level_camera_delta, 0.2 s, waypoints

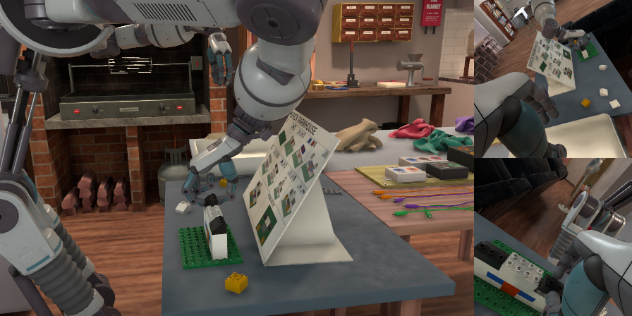R -70 367 945, -2 100 0, -98 -2 -19, 13, tips 25 34 133, 26 80 136, 9 55 79. L -65 117 1541, 0 100 1, -43 0 90, 46, tips 21 -25 153, 33 -91 155, 9 -91 154. Base. Camera 1224, 0 26 97, 100 2 0

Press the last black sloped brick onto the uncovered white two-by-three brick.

R500500500500500500487t500512495i503484492m500500500 L500501500500500500499t500500500m500500500
